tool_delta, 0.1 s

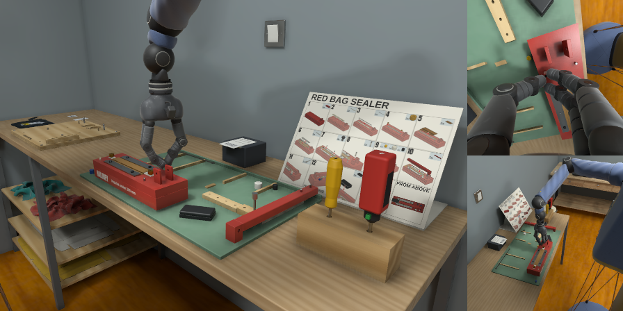R -187 296 900, -1 100 0, -90 -1 -43, 0, tips 0 -10 176, 15 12 178, -15 9 177. Camera 406, 0 30 95, 100 0 0

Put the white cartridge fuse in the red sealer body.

R500500503t500501500i500499499m500500500
